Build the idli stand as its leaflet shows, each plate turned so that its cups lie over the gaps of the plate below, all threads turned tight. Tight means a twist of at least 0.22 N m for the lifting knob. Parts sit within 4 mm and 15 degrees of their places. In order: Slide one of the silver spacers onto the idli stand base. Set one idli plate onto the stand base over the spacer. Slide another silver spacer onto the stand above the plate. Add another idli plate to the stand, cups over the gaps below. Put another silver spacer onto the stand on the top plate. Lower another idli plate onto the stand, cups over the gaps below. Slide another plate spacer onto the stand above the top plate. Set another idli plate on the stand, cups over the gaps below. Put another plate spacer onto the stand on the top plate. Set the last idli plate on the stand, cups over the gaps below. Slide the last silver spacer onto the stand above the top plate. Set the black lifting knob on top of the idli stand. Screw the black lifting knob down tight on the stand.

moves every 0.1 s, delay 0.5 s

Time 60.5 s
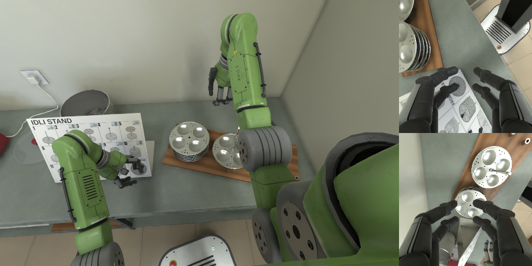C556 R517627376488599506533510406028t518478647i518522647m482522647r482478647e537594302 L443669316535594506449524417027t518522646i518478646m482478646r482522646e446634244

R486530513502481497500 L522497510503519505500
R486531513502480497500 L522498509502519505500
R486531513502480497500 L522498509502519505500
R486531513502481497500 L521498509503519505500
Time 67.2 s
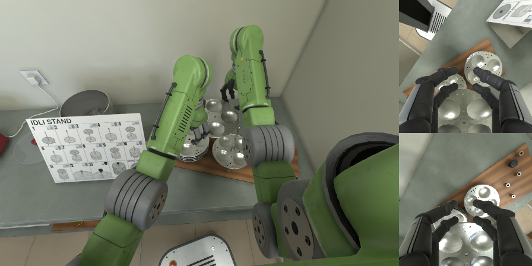C556 R541637377502600503567501426028t518478647i518522647m482522646r482478647e543596301 L499638340496600498433499574027t518522646i518478646m482478647r482522647e473598273

R518510489499506500500 L516508499501506499500r500499500
R507509494499503500500m500499500 L508507499501503499500
Re501513502 Le500481497
Re500511503 Lr500499500
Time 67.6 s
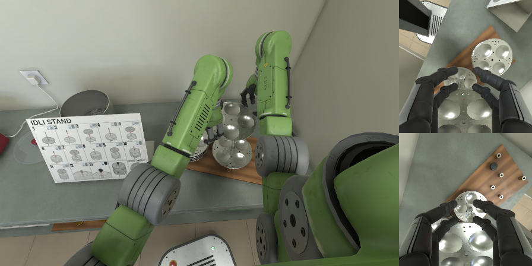C556 R557638371503600503555501417028t518478647i518522647m482522647r482478647e548597296 L509638340496600497444500583027t518522646i518478646m482478647r482522646e477597275

hold
hold
hold
hold
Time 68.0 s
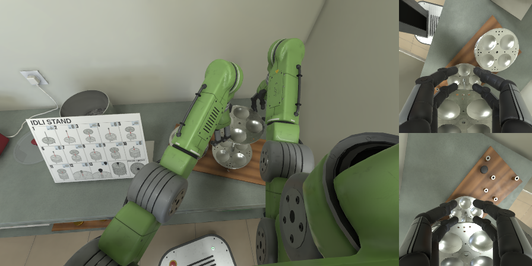C556 R564641368503600502549500413028t518478647i518522647m482522647r482478647e550600293 L515641341496600498451500587027t518522646i518478646m482478646r482522646e481596276

R497504498 L502503498m500502500r500499500
R497509497 L502508498
R497511497 L501509498
R497508498r500502499 L501507499
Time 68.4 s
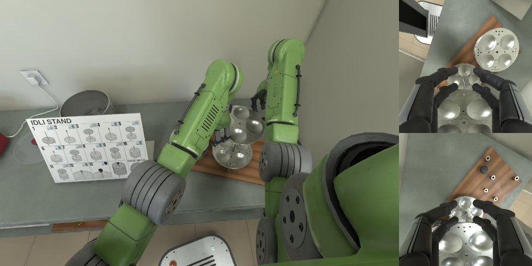C556 R564641368504600502549500413028t518478647i518522647m482522647r482478647e551601294 L515641341497600498451500587027t518522646i518478646m482478646r482522647e480593275

R498504498 L501503499m500501500
hold
Rm500498499
hold
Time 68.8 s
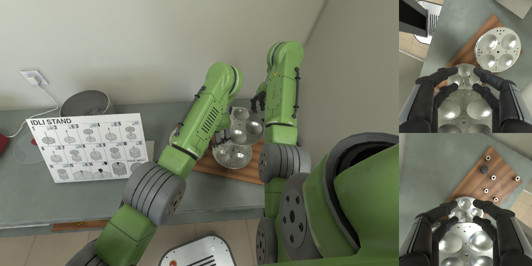C556 R564643368504600501549500413028t518478647i518522647m482522647r482478647e551603294 L515644341497600498451500587027t518522646i518478646m482478647r482522647e480595275

hold
R497505498 L501504498
R497511498 L501510498
R497516498m500499500 L501515499
